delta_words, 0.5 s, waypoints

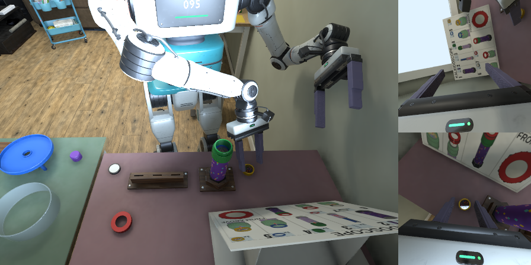R 198 600 374, 20 88 -42, -90 0 -44, 61. L 370 366 382, -17 39 -91, 1 92 39, 128. Base. Camera 1386, 2 76 65, 100 -3 0

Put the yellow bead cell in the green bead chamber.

R down 22 near 5 tipaway 0 close 10 L right 0
